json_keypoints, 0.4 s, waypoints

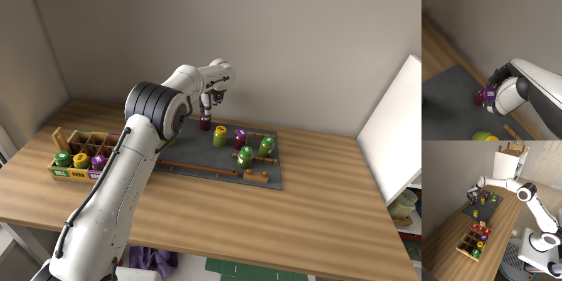R 855 -153 97, 0 1 -100, 98 21 0, 39, tips 21 34 176, 34 93 178, 8 96 177, -14 57 94, -30 56 85. Base. Camera -43 -206 743, 74 2 -67, 9 -99 7
{"arm": {"points": [854.7, -153.7, 217.1, 825.8, -159.0, 97.1, 883.3, -146.4, 97.1], "thumb": [21.4, 34.0, 176.1], "index": [34.2, 92.9, 178.1], "middle": [8.5, 95.5, 177.5], "ring": [-13.9, 57.0, 93.9], "little": [-30.1, 55.9, 84.6]}, "base": [0.0, 0.0, 0.000]}

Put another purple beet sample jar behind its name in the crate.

{"arm": {"points": [855.2, -153.9, 228.2, 835.4, -157.2, 108.2, 874.5, -148.7, 108.2], "thumb": [23.3, 54.0, 171.9], "index": [32.1, 84.5, 175.2], "middle": [8.5, 85.0, 174.5], "ring": [-13.9, 57.0, 89.9], "little": [-29.6, 55.9, 81.1]}, "base": [-0.1, 0.0, 0.000]}
